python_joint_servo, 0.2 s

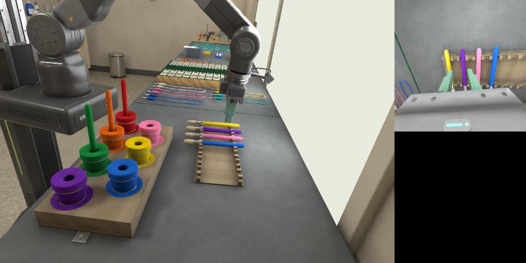R joints -12 53 76 10 55 -9, 594 85 79, -10 13 -99, 25 -96 -15, 34. Torso joints 458. Camera 693 -635 382, -23 86 -46, 95 30 7
arm.servo_j([-0.214, 0.927, 1.327, 0.182, 0.968, -0.152])
arm.gripper.move(0.034)
torso.move(0.458)

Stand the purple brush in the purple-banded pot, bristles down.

arm.servo_j([-0.213, 0.936, 1.330, 0.185, 0.954, -0.156])
